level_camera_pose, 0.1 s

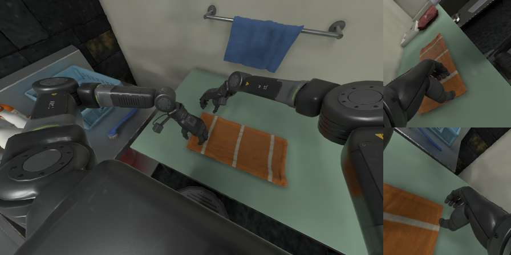R 83 501 448, 0 100 -1, -83 1 55, 45, tips 15 17 124, 21 77 125, 4 77 125, -13 77 122, -28 79 109. L 0 501 267, 0 100 0, -93 0 36, 45, tips 15 -17 124, 21 -77 125, 4 -77 125, -13 -78 121, -28 -79 109. Base. Head 26 54. Camera 575, -1 83 55, 100 1 0
R521625362500600499417501555045t500500500i500500500m500500500r500500500l500500500 L500625317500600500407500536045t500500500i500500500m500500500r500500500l500500500 B500500500 E500500

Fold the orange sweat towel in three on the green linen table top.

R516627364500600500417500555045i500499500r500499500l501500500 L496627319500600500407500536045i500501500
